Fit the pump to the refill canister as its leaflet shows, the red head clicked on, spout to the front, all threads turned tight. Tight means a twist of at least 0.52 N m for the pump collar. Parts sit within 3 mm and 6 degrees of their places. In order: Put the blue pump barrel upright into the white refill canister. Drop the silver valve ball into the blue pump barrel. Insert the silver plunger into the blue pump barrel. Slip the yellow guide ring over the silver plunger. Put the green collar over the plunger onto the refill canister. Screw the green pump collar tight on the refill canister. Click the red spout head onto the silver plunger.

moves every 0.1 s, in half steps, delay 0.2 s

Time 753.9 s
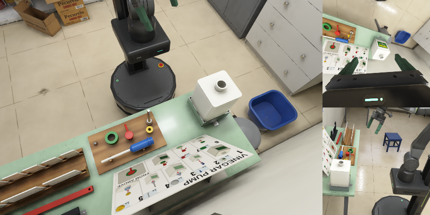C564 R504595369538591481562490578110e475537473

hold
R512506494498496502500
R527514488495488503500
R535518483492478506500
R532518485488470508500
R527514488486468507500
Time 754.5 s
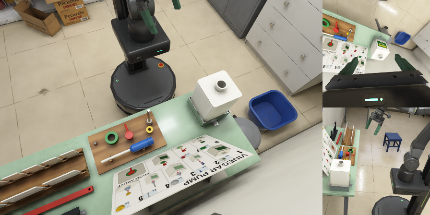C564 R508597368538591482557493582110e475537471

R521512490486466509500
R518510492486466509500
R518510492488466509500
R521510490488466509500
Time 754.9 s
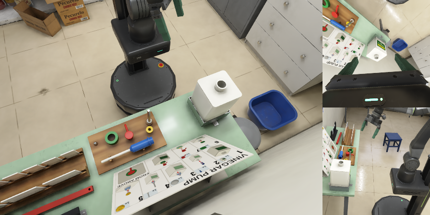C564 R513600365536591481535505594110e475536467

R521510490488466509500
R518510492488466508500
R518510492488468508500
R518510492488468509500
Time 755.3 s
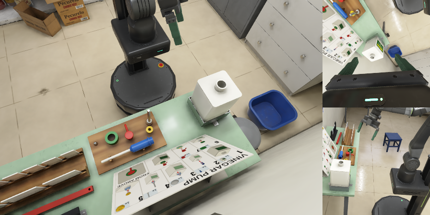C564 R518603363534592482508516598110e476536463

R520510492488466509500
R518510492488466508500
R518510492488466508500
R519510490488466508500
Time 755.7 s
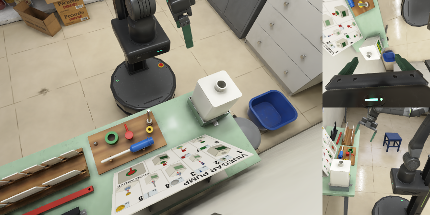C564 R521605361533593482485524596110e477535460

R521510490490466510500
R520510492490466510500
R518510492488466508500
R518510492488466508500
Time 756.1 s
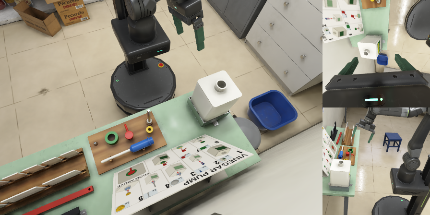C564 R526607359531593482455531584110e478535456

R518510492490466508500
R518510492490466508500
R518510492490466510500
R518508492490466510500
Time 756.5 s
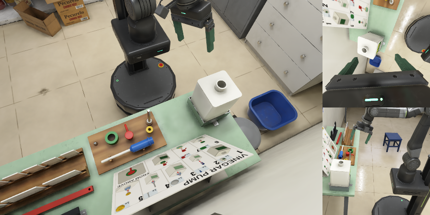C564 R531610357530594483433534566110e480535452

R518510492490464508500
R518510492490464508500
R518510492490466508500
R518510492490466508500
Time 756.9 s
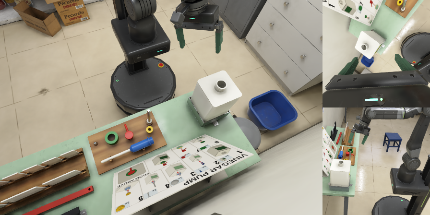C564 R534612355528594483417533546110e483535448

R518510492490466508500
R518508492490466508500
R518510492490466508500
R518510492490464508500
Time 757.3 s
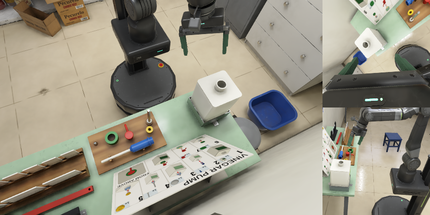C564 R538614353527595483406530519110e485535445

R518510492492464508500
R518510492492466508500
R518510492490466508500
R518508492490466508500
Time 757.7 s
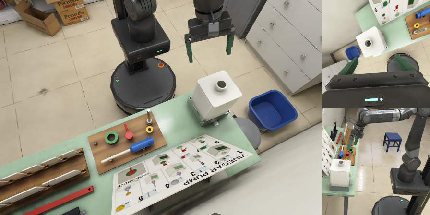C564 R543617351525596484403523487110e489536441

R518510492492466508500
R518510492492464508500
R518510494492464508500
R518510494492466508500
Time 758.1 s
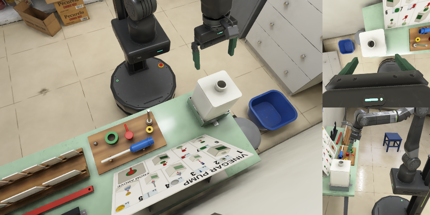C564 R548619349523596483409515460110e492537438

R518508492492466508500
R521510490492464506500
R525514489494464507500
R530514486494472507500
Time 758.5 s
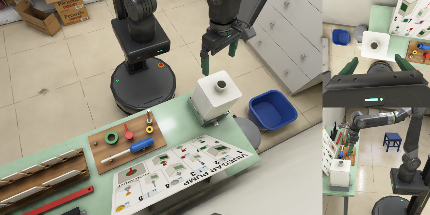C564 R552621347521596484423506436110e495538434

R532516487495480505500
R523512491498488502500
R509504496
hold
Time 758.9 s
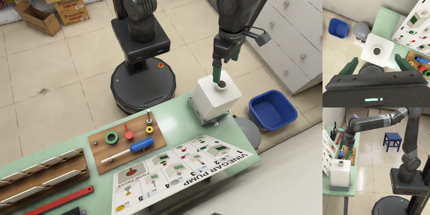C564 R559625344520597484437500422110e501540429

hold
R498500502
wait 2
R497498503
hold
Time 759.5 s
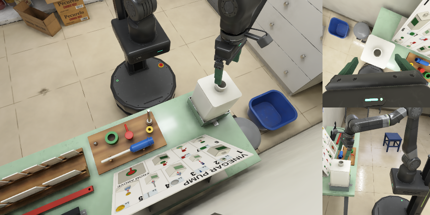C564 R559626343521597484438501422110e502540428

R498498502
hold
hold
R476498486498498502500
R453498471497494503496
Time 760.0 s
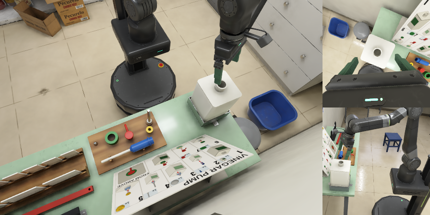C564 R559626344521597484438501422110e502540428

R438510459496484507500
R434526456495476513488
R436538459495472515500
R441542462492470517481
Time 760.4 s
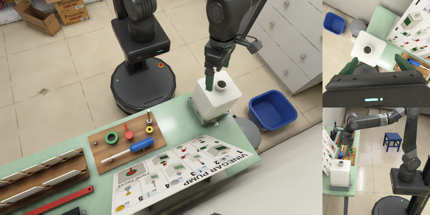C564 R551626338519597484443497418110e500540426

R444544465494470517500
R446544465495470515492
R446546465495470515500
R446546467496470518492
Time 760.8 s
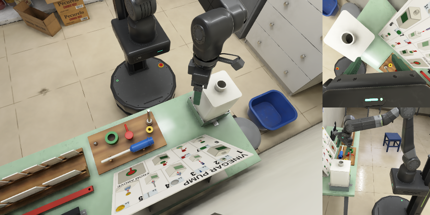C564 R537636329511598483464488408091e501542419

R446546467498470518500
R446546465496470516492
R446546465496470516500
R446544465498470516493
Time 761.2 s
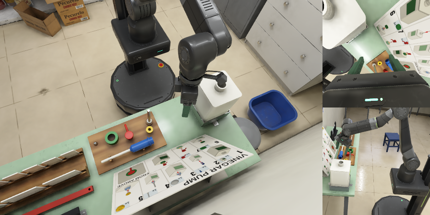C564 R524648320502598482491482402067e502546410

R446544465500470516500
R446546465500470516492
R446546467500470516500
R446546467500472516495
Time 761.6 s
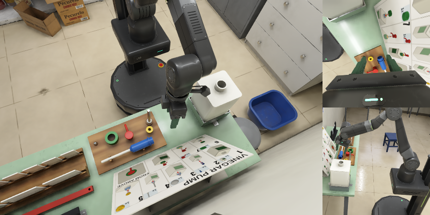C564 R512658311494598481517482403052e502551401

R444554465501476515500
R447560463502482511500
R463554475501490506500
R480540489
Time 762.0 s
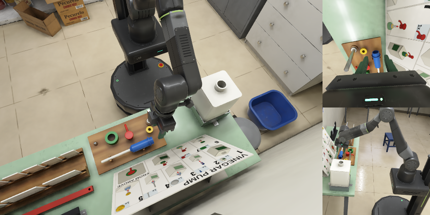C564 R500670303487597481538487408047e501557390

R494520499
hold
R500498502
hold
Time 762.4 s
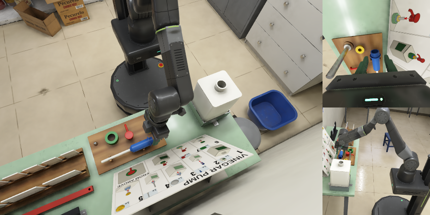C564 R496678301486597481541488410047e500562383

hold
hold
R502498500
R502496500
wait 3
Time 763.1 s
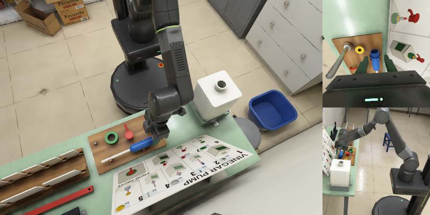C564 R496678300486597480541488409047e500562383

R500514502
R500530502
R500538502
R500538502
R500532502
